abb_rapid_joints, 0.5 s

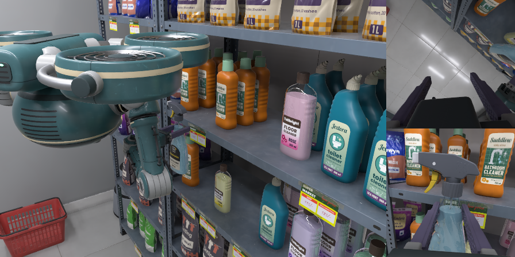R joints -23 18 -34 130 -85 -70 -101, 319 -243 1204, 85 -53 1, -53 -85 0, 43. L joints 96 3 -87 91 96 -93 88, 293 -34 1220, 0 0 -100, 0 -100 0, 80. Torso joints 788. Camera -786 -523 1647, 91 20 -36, 21 -98 0
T_ROB_R: MoveAbsJ [-22.7,18.1,-33.9,129.9,-85.1,-70.2,-101.5], vmax, fine, tool0;
T_ROB_R: g_MoveTo 43.3;
T_ROB_L: MoveAbsJ [95.7,3.0,-87.0,90.6,95.8,-93.2,88.1], vmax, fine, tool0;
T_ROB_L: g_MoveTo 80.0;
Set_torso [787.9];

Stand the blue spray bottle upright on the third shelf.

T_ROB_R: MoveAbsJ [-20.2,17.0,-36.0,99.4,-94.7,-70.6,-72.2], vmax, fine, tool0;
T_ROB_R: g_MoveTo 34.2;
T_ROB_L: MoveAbsJ [95.7,3.0,-87.0,90.5,95.7,-93.2,88.0], vmax, fine, tool0;
